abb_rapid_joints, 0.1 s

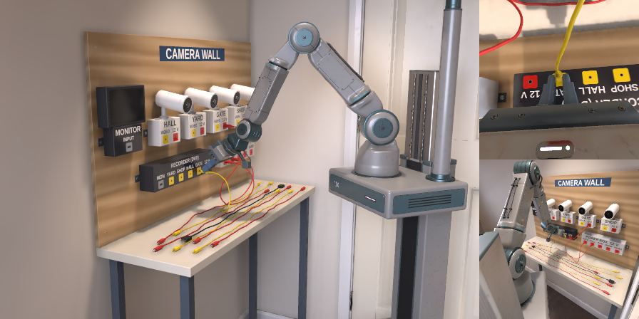R joints 23 36 -1 120 40 -28 -19, 567 -300 162, 51 -56 -65, 74 67 0, 11. Torso joints 538. Base. Camera 1076 1418 542, -34 -92 -19, -94 35 0
MoveAbsJ [22.8,36.1,-1.3,120.0,39.7,-28.3,-19.5], vmax, fine, tool0;
g_MoveTo 10.8;
Set_torso [538.3];
Set_base [0.0,0.0,0.0];

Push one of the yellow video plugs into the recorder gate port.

MoveAbsJ [23.0,36.9,-1.7,118.3,39.8,-27.3,-20.0], vmax, fine, tool0;
g_MoveTo 0.0;
Set_base [0.1,0.0,0.0];
